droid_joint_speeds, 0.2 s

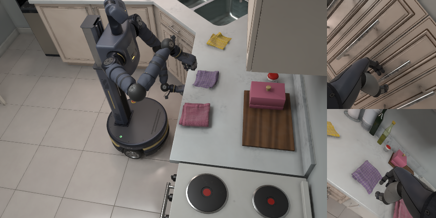R joints 103 47 -77 115 -107 87 -120, 526 -152 1036, 5 0 -100, 99 12 5, 12, tips 15 28 125, 15 66 126, 7 44 74, -10 40 66, -22 39 60. L joints 22 22 -94 66 -67 -73 133, 471 114 495, 71 0 -70, -70 -1 -71, 35, tips 15 -22 125, 23 -72 126, 6 -71 125, -10 -40 66, -22 -39 60. Torso joints 573. Base. Camera 765 -1379 2196, -22 60 -77, 97 21 -11

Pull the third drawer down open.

[0.00, 0.00, 0.00, 0.00, 0.00, 0.00, 0.00, 0.87, 0.000, 0.000, 0.000, 0.000, 0.000, 0.000, 0.000, 0.000, 0.000, 0.000, 0.000, 0.000, 0.000, 0.000, 0.000, 0.01, -0.04, 0.00, -0.10, -0.01, 0.04, 0.05, 0.64, 0.000, 0.000, 0.000, 0.000, 0.000, 0.000, 0.000, 0.000, 0.000, 0.000, 0.000, 0.000, 0.000, 0.000, 0.000, 0.000, 0.000, 0.000, 0.00]
